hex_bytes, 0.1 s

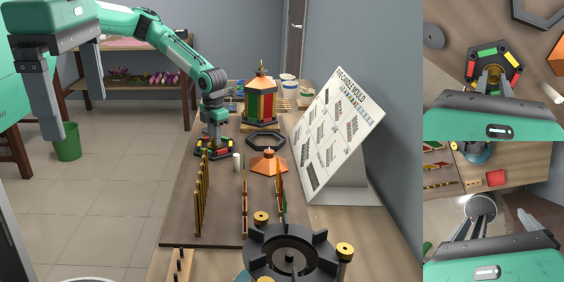R -164 141 376, 0 100 0, -7 0 -100, 110. L -7 522 1034, 1 100 -1, 53 -1 -85, 27. Base. Camera 575, -2 45 89, 100 3 0

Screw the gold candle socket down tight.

8008008008008008000008028058017FE802A95FFF800800800
